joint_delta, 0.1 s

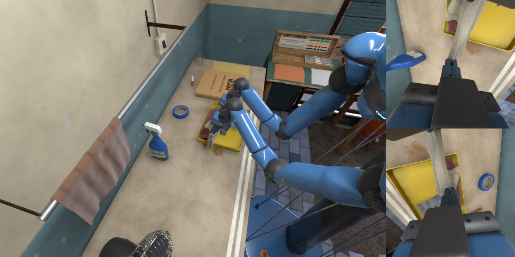R joints 16 12 118 10 -110 -95, 527 -310 1032, 38 6 -93, 92 -12 37, 2. L joints -45 34 83 -12 -99 -53, 539 -179 1032, 36 -8 -93, -93 6 -37, 4. Torso joints 742. Base. Camera 455 525 1845, 18 -64 -75, -97 -26 -1

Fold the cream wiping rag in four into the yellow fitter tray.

R556514477517503452498 L471542421493534535496 B500500500
